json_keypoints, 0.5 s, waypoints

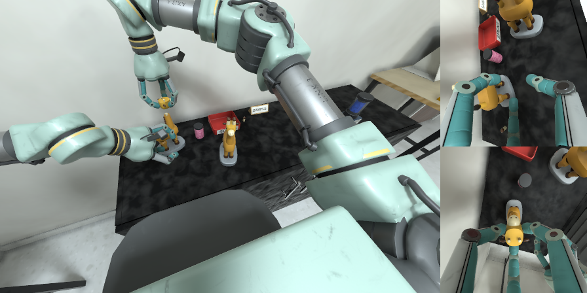R 561 12 217, 2 -1 -100, -98 20 -2, 30, tips 0 -22 146, 21 12 147, -20 12 146. L 440 33 130, 36 -56 -75, -92 -33 -20, 50, tips 0 33 146, 29 -17 146, -28 -17 147. Base. Camera 98 -22 506, 60 -21 -78, -33 -95 0
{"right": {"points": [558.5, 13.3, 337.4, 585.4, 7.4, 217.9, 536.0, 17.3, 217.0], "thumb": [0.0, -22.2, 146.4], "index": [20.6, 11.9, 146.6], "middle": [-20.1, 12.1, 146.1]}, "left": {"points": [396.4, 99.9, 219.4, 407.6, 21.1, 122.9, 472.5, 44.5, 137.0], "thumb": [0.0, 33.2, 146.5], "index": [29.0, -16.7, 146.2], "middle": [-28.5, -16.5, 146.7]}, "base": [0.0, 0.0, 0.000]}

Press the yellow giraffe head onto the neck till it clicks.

{"right": {"points": [561.2, 21.7, 321.4, 580.9, 16.3, 201.8, 545.7, 23.5, 201.1], "thumb": [0.0, -11.0, 141.5], "index": [6.5, 2.8, 139.6], "middle": [-7.7, 5.1, 140.2]}, "left": {"points": [395.8, 97.8, 219.6, 407.0, 19.3, 122.9, 471.8, 42.6, 137.0], "thumb": [0.0, 33.0, 146.4], "index": [29.1, -16.9, 146.2], "middle": [-28.3, -16.2, 145.8]}, "base": [-0.1, -0.3, 0.000]}
